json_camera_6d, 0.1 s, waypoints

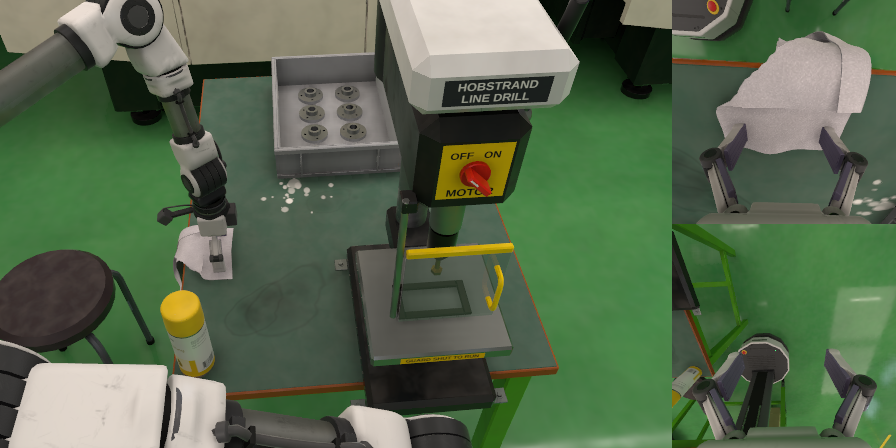R 71 338 624, 0 69 72, 9 72 -69, 96. L -244 58 1308, 1 68 73, -10 -72 68, 89. Camera 1732, 0 -69 -72
{"right": {"position": [0.071, 0.338, 0.624], "rotation": [0.996, -0.061, 0.063, 0.088, 0.720, -0.689], "gripper": 0.096}, "left": {"position": [-0.244, 0.058, 1.308], "rotation": [-0.995, 0.077, -0.065, -0.101, -0.725, 0.682], "gripper": 0.089}}

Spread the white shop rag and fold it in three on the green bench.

{"right": {"position": [0.070, 0.337, 0.624], "rotation": [0.996, -0.062, 0.062, 0.088, 0.719, -0.689], "gripper": 0.096}, "left": {"position": [-0.287, 0.058, 1.311], "rotation": [-0.995, 0.078, -0.067, -0.103, -0.723, 0.683], "gripper": 0.087}}
